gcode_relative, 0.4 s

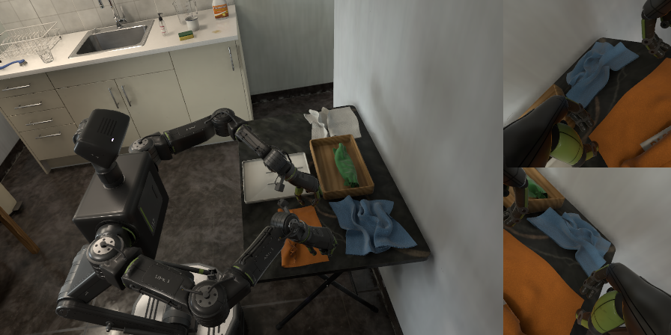R 626 -105 45, 0 0 -100, 98 20 0, 24, tips 15 28 124, 24 66 125, 6 66 125, -10 40 66, -21 39 60. L 612 108 45, 0 0 -100, -99 12 0, 23, tips 15 -28 124, 23 -65 125, 6 -66 125, -10 -40 66, -21 -39 60. Base. Camera 546 -771 1029, -10 74 -66, 99 0 -15

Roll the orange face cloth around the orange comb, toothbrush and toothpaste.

T1 G91 G1 X0.9 Y1.6 Z-16.3 A0.1 B0.1 C-0.2 S23.8
T2 G91 G1 X-1.3 Y-0.4 Z-16.4 A0.0 B0.0 C0.0 S22.9
